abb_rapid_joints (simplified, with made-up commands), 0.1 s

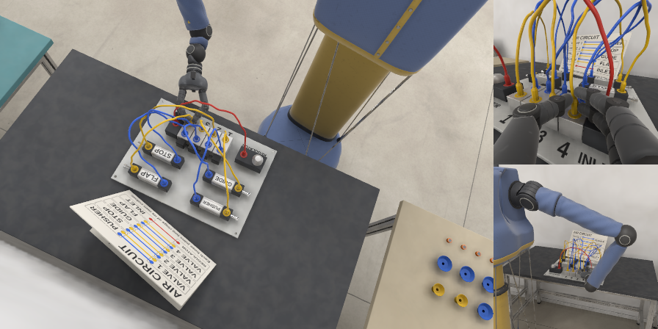R joints 36 71 -117 105 63 9 148, 534 -409 82, 86 50 -15, 50 -87 -1, 3, tips 0 -16 177, 15 6 178, -15 14 178. Torso joints 923. Base. Camera 977 -18 1251, -33 -9 -94, -53 84 10
MoveAbsJ [36.4,71.3,-117.3,104.6,63.0,9.1,148.4], v10, fine, tool0;
g_MoveTo 3.4;
Set_thumb [0.0,-16.2,176.5];
Set_index [15.2,5.8,178.3];
Set_middle [-15.2,13.7,177.8];
Set_torso [923.3];
Set_base [0.0,0.0,0.0];

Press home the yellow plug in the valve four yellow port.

MoveAbsJ [37.1,70.5,-118.8,103.5,63.7,8.9,149.0], v60, fine, tool0;
g_MoveTo 0.0;
Set_thumb [0.0,2.8,167.5];
Set_index [15.2,-9.2,170.8];
Set_middle [-15.2,-0.3,171.3];
